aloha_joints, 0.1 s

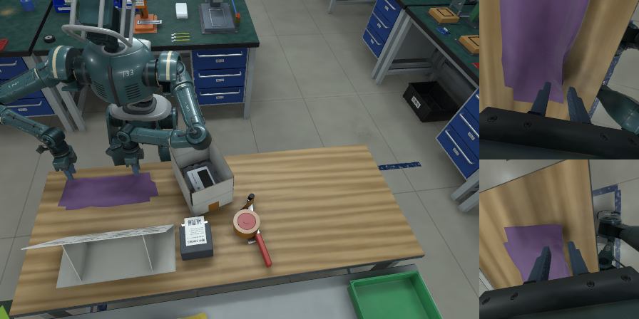R joints 68 62 -93 131 58 -77 -26, 348 -218 51, 16 1 -99, -98 -15 -16, 30. L joints 76 26 -103 126 -121 86 22, 315 57 51, 17 2 -99, -98 -14 -17, 30. Torso joints 404. Base. Camera 1103 461 1167, -61 4 -79, -1 100 5
[1.318, 0.449, -1.795, 2.192, -2.114, 1.499, 0.382, 0.28, 1.180, 1.076, -1.617, 2.279, 1.018, -1.342, -0.445, 0.28, 0.404, 0.000, 0.000, 0.000]

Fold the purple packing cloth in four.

[1.349, 0.500, -1.751, 2.139, -2.010, 1.463, 0.265, 0.28, 1.227, 1.047, -1.591, 2.199, 1.138, -1.369, -0.520, 0.34, 0.404, 0.000, 0.000, 0.000]
